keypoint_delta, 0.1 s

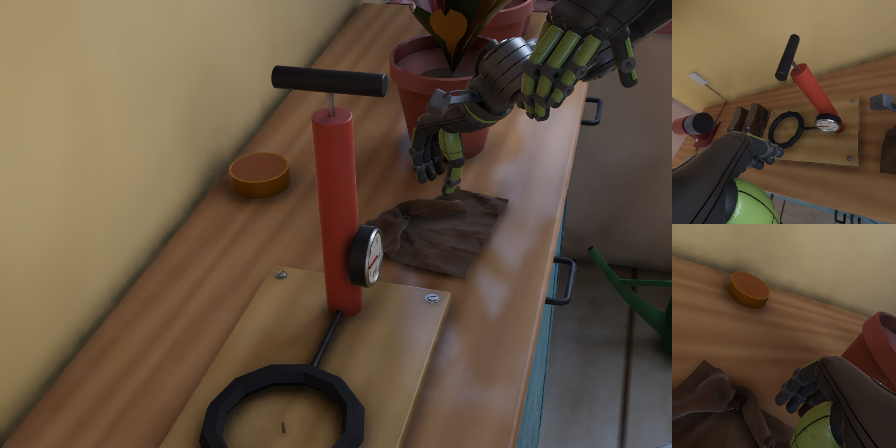R 103 644 1048, -8 100 -5, -56 -1 83, 32, tips 15 23 124, 21 70 125, 4 70 125, -13 71 121, -27 73 109. L 223 394 805, 0 100 0, 94 0 35, 96, tips 15 12 123, 21 -106 124, 4 -106 125, -13 -107 122, -28 -104 102. Camera 700, -3 56 83, 100 6 0

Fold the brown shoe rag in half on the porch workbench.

R523510501488498492493499495t500500500i500500501m500500500r500500500l500500500 L500500500500500500500501500
